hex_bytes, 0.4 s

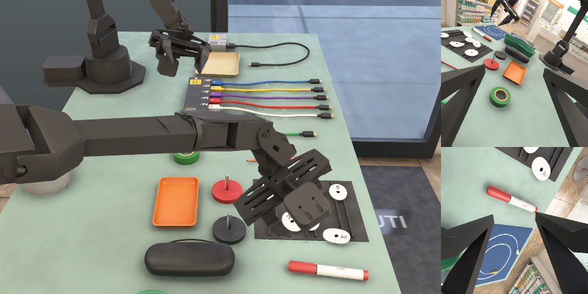R 125 526 484, 41 91 2, 83 -38 40, 47. L -83 471 915, 19 18 -97, -90 -37 -24, 66. Camera 647, 0 61 79, 100 1 0

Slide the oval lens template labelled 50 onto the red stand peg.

8EFA35A1578462D1FD49A800800800800800800000
